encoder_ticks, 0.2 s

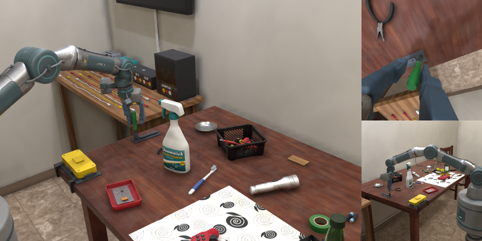R joints 30 60 53 2 60 -31, 699 -376 91, 12 -4 -99, -1 100 -4, 34. Torso joints 108. Base. Camera -763 -755 780, 90 11 -42, 9 -99 -5
2387,2736,2645,2067,2728,1692,34,108,0,0,2048

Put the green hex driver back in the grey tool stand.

2385,2719,2649,2067,2741,1695,34,108,0,0,2048
